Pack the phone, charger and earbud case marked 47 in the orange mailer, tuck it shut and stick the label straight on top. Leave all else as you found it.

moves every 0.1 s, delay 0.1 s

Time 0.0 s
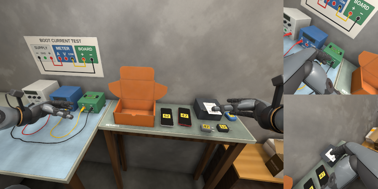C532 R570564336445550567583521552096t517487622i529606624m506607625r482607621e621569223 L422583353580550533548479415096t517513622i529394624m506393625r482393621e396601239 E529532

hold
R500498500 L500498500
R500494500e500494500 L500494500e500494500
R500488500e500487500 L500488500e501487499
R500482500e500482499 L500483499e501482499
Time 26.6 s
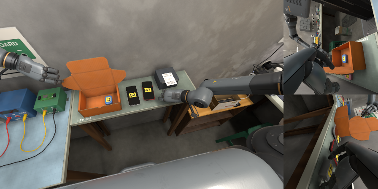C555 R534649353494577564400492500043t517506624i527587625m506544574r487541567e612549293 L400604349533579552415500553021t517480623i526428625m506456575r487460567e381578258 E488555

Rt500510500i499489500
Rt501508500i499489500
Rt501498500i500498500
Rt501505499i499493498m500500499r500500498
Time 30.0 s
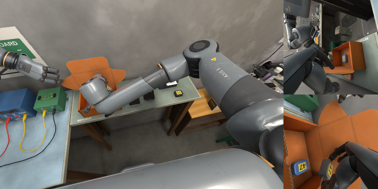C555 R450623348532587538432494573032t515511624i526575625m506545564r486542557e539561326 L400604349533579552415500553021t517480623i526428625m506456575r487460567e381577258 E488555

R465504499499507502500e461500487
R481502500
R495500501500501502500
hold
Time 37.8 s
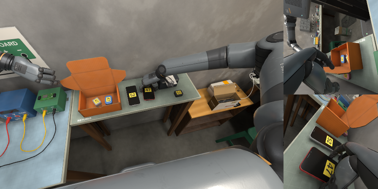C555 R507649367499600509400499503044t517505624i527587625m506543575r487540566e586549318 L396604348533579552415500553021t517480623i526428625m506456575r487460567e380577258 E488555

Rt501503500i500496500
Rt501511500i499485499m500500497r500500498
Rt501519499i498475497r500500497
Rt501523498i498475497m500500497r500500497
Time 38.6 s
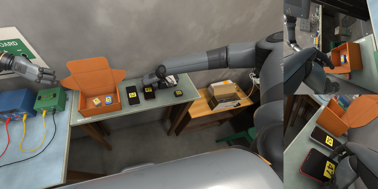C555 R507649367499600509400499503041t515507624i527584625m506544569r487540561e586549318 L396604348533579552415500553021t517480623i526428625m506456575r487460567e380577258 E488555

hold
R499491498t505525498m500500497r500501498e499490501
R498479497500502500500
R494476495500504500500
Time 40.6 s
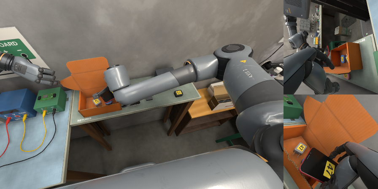C555 R461621343507600505453499588041t516506624i527584625m506545564r487542557e565562325 L396604348533579552415500553021t517480623i526428625m506456575r487460567e380576257 E488555

R456515503501524500500 L501499500
R465515504501520500500
R475512503500515500500
R486507502500509500500e477501494 L501500500
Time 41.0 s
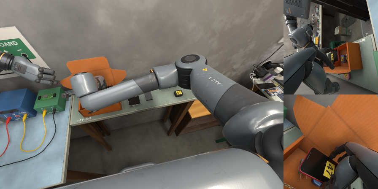C555 R444627343509600502484499599041t516506624i527584625m506545564r487542557e537570323 L396604348533579552415500553021t517480623i526428625m506456575r487460567e380577257 E488555

R495503501
hold
hold
hold
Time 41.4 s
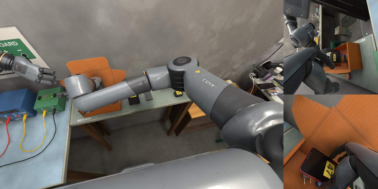C555 R441629344509600502490499599041t516506624i527584625m506545564r487542557e531570321 L396604348533579552415500553021t517480623i526428625m506456575r487460567e380577257 E488555

hold
hold
R498499500 L500499499
Rt505525497r500501499 L500499499
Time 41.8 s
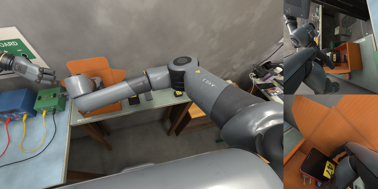C555 R441629344509600502490499599041t516506624i527584625m506545564r487542557e531570321 L396604348533579552415500553021t517480623i526428625m506456575r487460567e380577257 E488555

hold
hold
hold
R500513499500501500500
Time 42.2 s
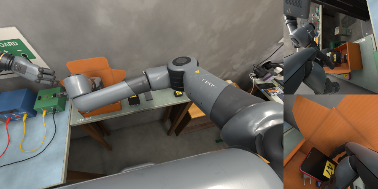C555 R441629344509600502490499599042t517506624i527584625m506545564r486543556e531570321 L396604348533579552415500553021t517480623i526428625m506456575r487460567e380577257 E488555

R499527498
R499532497
R500528499
R501522499
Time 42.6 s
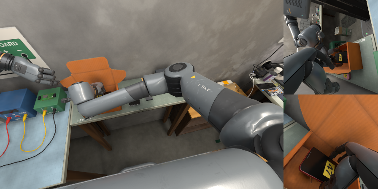C555 R440640343509600501491500600042t517506624i527584625m506545564r486543556e529574319 L396604348533579552415500553021t517480623i526428625m506456575r487460567e380577257 E488555

R501515499t502519499i498482498
R501508500t501506500i500494500 L501500500
R501502500501501500500t500499500i500501500
R500499500t500499500i500501500
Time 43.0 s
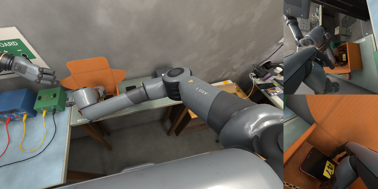C555 R441646344509600502491499600043t517505624i527585625m506545564r486543556e529578317 L396604348533579552415500553021t517480623i526428625m506456575r487460567e380577257 E488555

Rt500499500i500501500
Rt500498500i500502500
Rt500496500i500505500m500500502r500499502
Rt500496500m500499506r500499505
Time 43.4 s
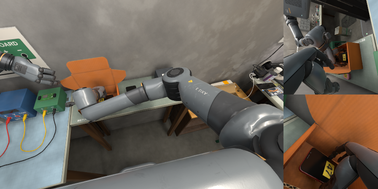C555 R441645344509600502491499600047t517503624i527587625m506545564r486543556e528578317 L396604348533579552415500553021t517480623i526428625m506456575r487460567e380577257 E488555

Rt500499500m500500506r500499505
Rm500500506r500499505
Rm500500505r500499505
Rm500500504r500499504
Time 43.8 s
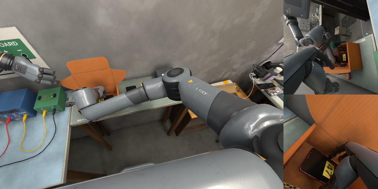C555 R441645344509600502491499600050t517501624i528591625m506544571r487541563e528578317 L396604348533579552415500553021t517480623i526428625m506456575r487460567e380577257 E488555

Rm500500503r500499503
hold
hold
R500486500e502492504
R500471500t500503500i500498500e504485508
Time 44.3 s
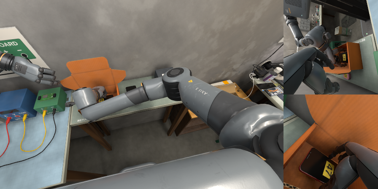C555 R441645344509600502491499600050t517501624i528591625m506544575r487540566e528578317 L396604348533579552415500553021t517480623i526428625m506456575r487460567e380577257 E488555

R501461500500497500500t500508500i499492500e507482510
R501459500501494500500t500512500i499488500e509481510
R502470500504487499500t500511500i499489500
R504486499505480498500t500510500i499489500
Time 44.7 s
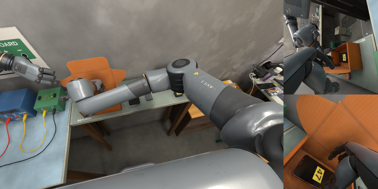C555 R441630344508600503487498599039t517509624i527583625m506544575r487540567e531571321 L396605348533579552415500553021t517480623i526428625m506456575r487460567e380577257 E488555

R505495499506476498500t500508500i500495500
R505498499507475498500t500497500i500499500
R506498500507475498500t500503500i499493499m500500499r500500499e524487507
R509497500507474498500t499500500i500497500m500499500r500500501e527486506
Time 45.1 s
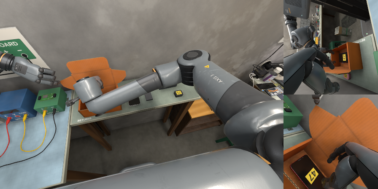C555 R442626343508598516455489588025t517517624i526575625m506544575r487540567e540566325 L396605348533579552415500553021t517480623i526428625m506456575r487460567e380577257 E488555

R512495501506474498500t500504500i500499500m500500501e532484505 L500499500
R517494503506475498500t501509499i500493499m500500499r500500499
R522492506506475499500t500502500i500501500m500501500r500500499
R526490507506474499500
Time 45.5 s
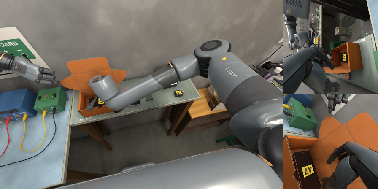C555 R449624345501595530421483559017t517523623i525568624m506544574r487540566e558558327 L396604348533579552415500553021t517480623i526428625m506456575r487460567e380577258 E488555

R530488508507474498500m500500501r500500501
R533487508507475498500t500499500e543472491
R535487509506475498500
R535487510506474498500
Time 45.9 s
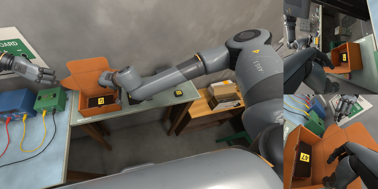C555 R460619348492592538406480527021t517520624i526572625m506544575r487540567e572550324 L396604348533579552415500553021t517480623i526428625m506456575r487460567e380577258 E488555

R533487510506474498500
R531488511506475498500
R525489513506475498500
R520489515506475497500
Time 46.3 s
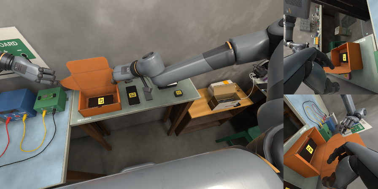C555 R473613352478588541402482487021t517521624i526572625m506544575r487540567e586537318 L396604348533579552415500553021t517480623i526428625m506456575r487460567e380577258 E488555

R515490516507475497500
R509491517507474498500
R504493518506474498500
R501494518506475497500 L500500500
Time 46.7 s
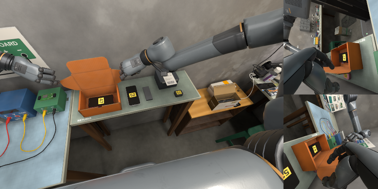C555 R480608358465585540415488449021t517521624i526572625m506544575r487540567e583526317 L396604348533579552415500553021t517480623i526428625m506456575r487460567e380577258 E488555

R499494517506476497500
R498494516505478498500 L500500500
R498495512504483499500
R499497508503489499500
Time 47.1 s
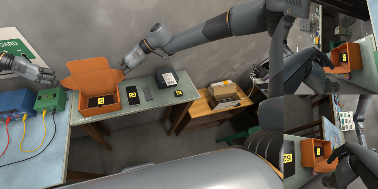C555 R480605366454582533438497421021t517521624i526572625m506544575r487540567e573524321 L396604348533579552415500553021t517480623i526428625m506456575r487460567e380577257 E488555

R500499504502495499500
R500499501
R500499499500500500500
hold
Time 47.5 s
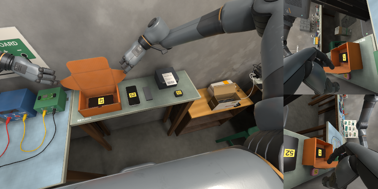C555 R479605368452582531447500415021t517521624i526572625m506544575r487540567e570525322 L396604348533579552415500553021t517480623i526428625m506456575r487460567e380577257 E488555

R499501500t500503500i500497500 L501501500t500497500i500502500
R493508499i500498500 L507508501t500495500i500504500
R487516496t500507499i499494499m500500498r500500498 L513515503i500504500
R484518496t500504500i500496500m500500499r500500499 L515517504t500496500i500504500
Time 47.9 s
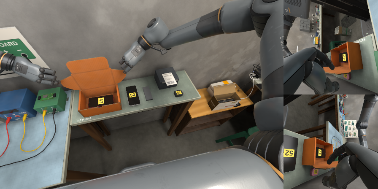C555 R478606368451582531447500415018t517522624i526570625m506544575r487540567e569526323 L397606348533579552415500553017t517477623i526430625m506456575r487460567e380577258 E488555

R486516496t500504500i500496500r500500501 L513515502t500496500i500504500
R492509494t500503500i500497500m500500501r500500501 L509509498t500496500i500504500
R499503492t500503500i500496500 L505502493t500496500i500504500
R501499490t500503500i500496500 L503499491t500496500i500504500
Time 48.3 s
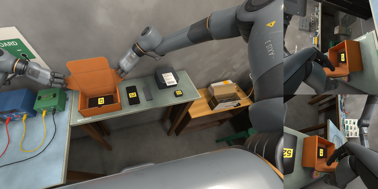C555 R473612365452582530447500415010t517528623i525565625m506544574r487540567e566530324 L403612349533579552415500553010t517472624i525435625m506456575r487460567e382580257 E488555

R501499489t500504500i500496500 L504499490t500496500i500505500
R500499491500501500500t500499500i500496500 L504500491500499500500t500496500i500505500
R499500492500502500500i500496500 L504499493500498500500t500501500i500505500
R499500495i500496500 Li500505500
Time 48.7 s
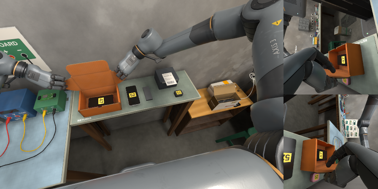C555 R473612362452582531446500416006t517530624i525560625m506544575r487540567e567529324 L404612345532579552415500553003t517469624i525441625m506456575r487460567e380581253 E488555

Ri500495500 Li500505500
Ri499495500 Li500505500
Ri499495500 Lt500497499i500502499r500500499
Rt500503499i500498499 L500500499t501492498i500505497m500500499r500500498
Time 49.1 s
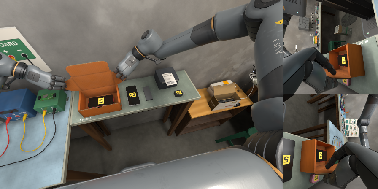C555 R472612360452582532445500416006t517527624i524555625m506544575r487540567e568528324 L405612344532579553414500552003t517471624i524446625m506456575r487460567e380581251 E488555

Rt501509498i500494497m500500498r500500498 Lt501486496i499509495m500500497r500500497
Rt501514497i499490495m500500497r500500497 Lt501485496i499511495r500500497
R501499499t501515496i499489495m500500497r500500497 L501500500t501492498i500506498m500500497r500500497
Rt501510497i499492496m500500497r500500497 Lm500500497r500500497
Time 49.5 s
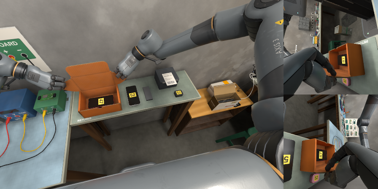C555 R473612360452582532445500416000t517533623i524549623m506544573r487540565e568528324 L405612344532579553414500552000t517465622i524450623m506456572r487460564e380581251 E488555

Rt501504499i500497499m500500497r500500497 Lt502492498i500508497m500500497r500500497
Rt502502500i500498500m500500497r500500497 Lt502491498m500500497r500500497
Rm500500497r500500497 Lm500500497r500500497
Rt501505499i500497499m500500497r500500497 Lt502489497i499509496m500500497
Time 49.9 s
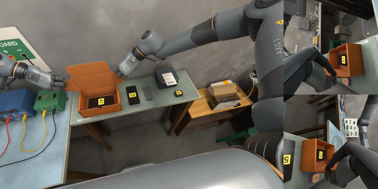C555 R473612360452582531445500416000t517533623i524549623m506544569r487540561e568528323 L405612344532579553414500552000t516465623i524451623m506456568r487460560e380581251 E488555

Rt501506499i500496499m500500497r500501498 Lm500500497r500499498
Li499510496m500500497
Rt501507499m500501498r500501499 Lt502489497m500499498r500499499
R499500500t501507498i499496498m500501498r500501499 Lt502488496r500499499
Rr500501499 Li499510495m500499499r500499499
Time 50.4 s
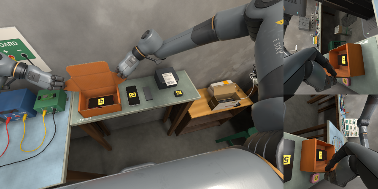C555 R473612360452582532445500416000t516533623i524548624m506545565r487541558e568528323 L405612344532579553414500552000t516465623i524451624m506456564r487458557e380581251 E488555

R498500498500503500500t502509497i500494497r500501499 L501500498500497500500t503487496i499511495r500499499
R496500491500510500500t502511497i499492497 L506500494500490500500t503486495i499511494
R494500485500517500500t502512497i499491496 L511500490501483500500
R491499483500520501500t502514496i499491496 L514500488501481500500i499510495e498508466
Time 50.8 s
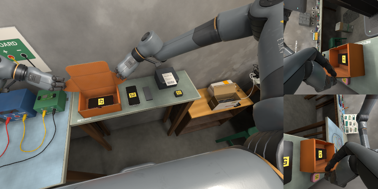C555 R472613357457582538434500425000t516533623i523546623m506545564r486542557e572527322 L407612342524579556408500539000t516466623i523453622m506455563r486457556e379583243 E488555

R489499484501519501500t503516495i499491495 L516499490501482499500t503484495
R488500486501515500500 L517500494501486499500
R487500488500510500500 L517500496501490500500
R486501489500506501500 L518501498501494500500
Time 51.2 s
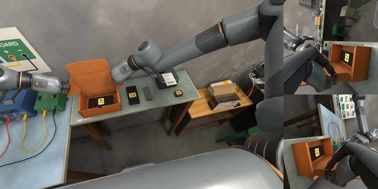C555 R468613353466582546420500440000t517533623i523547623m506545564r486543557e574527322 L412612339512579561402500520000t517466623i524452623m506455563r486457556e379585235 E488555

R486501491501503501500 L518502499501497500500
R485502493501502500500 L517502500501498500500
R484502495501502500500 L517502502501498500500
R483502496t500515495i499488494 L517502504502499500500
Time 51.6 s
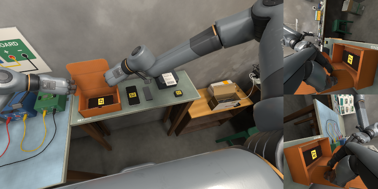C555 R462613349468581549417500445000t519533623i524549624m506545564r486543557e571528323 L419613339508578562401499514000t519466623i524450624m506455563r486457556e379585232 E488555

R485504496502500501500 L515504503504500501500t499485495i499513494
R492507493506500501500 L511508497508501502500
R499511489508500502500t497515495i499486494 L508512491512501502500
R503515487510499503500 L505516488514501503500
